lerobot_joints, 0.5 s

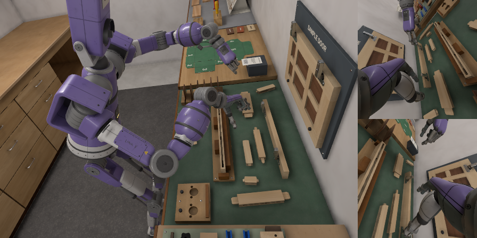R joints 68 19 -51 101 25 -71 -12, 573 6 189, 46 -22 -86, 50 86 5, 96, tips 15 -12 123, 23 104 125, 7 106 125, -10 40 66. L joints 74 61 -45 93 85 -62 -56, 567 306 233, 37 19 -91, -36 93 5, 19, tips 15 -23 125, 15 -71 125, 6 -44 74, -10 -40 66. Torso joints 469. Base. Camera 502 -754 908, -18 72 -67, 98 8 -19
{"right_j1.pos": 67.8, "right_j2.pos": 18.5, "right_j3.pos": -51.2, "right_j4.pos": 100.9, "right_j5.pos": 25.5, "right_j6.pos": -71.3, "right_j7.pos": -11.6, "right_grip.pos": 100, "right_thumb_x.pos": 15.5, "right_thumb_y.pos": -11.9, "right_thumb_z.pos": 123.0, "right_index_x.pos": 23.4, "right_index_y.pos": 104.4, "right_index_z.pos": 124.8, "right_middle_x.pos": 6.5, "right_middle_y.pos": 106.1, "right_middle_z.pos": 125.4, "right_ring_x.pos": -9.8, "right_ring_y.pos": 40.1, "right_ring_z.pos": 65.6, "left_j1.pos": 74.4, "left_j2.pos": 61.4, "left_j3.pos": -45.5, "left_j4.pos": 92.9, "left_j5.pos": 84.9, "left_j6.pos": -62.1, "left_j7.pos": -56.1, "left_grip.pos": 20, "left_thumb_x.pos": 14.9, "left_thumb_y.pos": -23.2, "left_thumb_z.pos": 124.7, "left_index_x.pos": 15.3, "left_index_y.pos": -70.5, "left_index_z.pos": 125.2, "left_middle_x.pos": 6.4, "left_middle_y.pos": -43.8, "left_middle_z.pos": 74.5, "left_ring_x.pos": -9.9, "left_ring_y.pos": -40.4, "left_ring_z.pos": 66.1, "t1.pos": 469.2, "forward.pos": 0.0, "left.pos": 0.0, "turn_left.pos": 0.0}

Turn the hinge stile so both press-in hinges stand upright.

{"right_j1.pos": 67.8, "right_j2.pos": 14.6, "right_j3.pos": -47.0, "right_j4.pos": 89.6, "right_j5.pos": 28.0, "right_j6.pos": -70.0, "right_j7.pos": -6.6, "right_grip.pos": 75, "right_thumb_x.pos": 15.5, "right_thumb_y.pos": 5.0, "right_thumb_z.pos": 124.3, "right_index_x.pos": 23.3, "right_index_y.pos": 90.3, "right_index_z.pos": 125.7, "right_middle_x.pos": 6.5, "right_middle_y.pos": 92.1, "right_middle_z.pos": 125.4, "right_ring_x.pos": -10.3, "right_ring_y.pos": 40.4, "right_ring_z.pos": 65.3, "left_j1.pos": 74.4, "left_j2.pos": 61.4, "left_j3.pos": -45.5, "left_j4.pos": 92.9, "left_j5.pos": 84.9, "left_j6.pos": -62.1, "left_j7.pos": -56.1, "left_grip.pos": 20, "left_thumb_x.pos": 14.9, "left_thumb_y.pos": -23.3, "left_thumb_z.pos": 124.7, "left_index_x.pos": 15.2, "left_index_y.pos": -70.8, "left_index_z.pos": 125.6, "left_middle_x.pos": 6.3, "left_middle_y.pos": -43.9, "left_middle_z.pos": 74.7, "left_ring_x.pos": -9.8, "left_ring_y.pos": -40.4, "left_ring_z.pos": 66.2, "t1.pos": 469.2, "forward.pos": 0.0, "left.pos": 0.0, "turn_left.pos": 0.0}
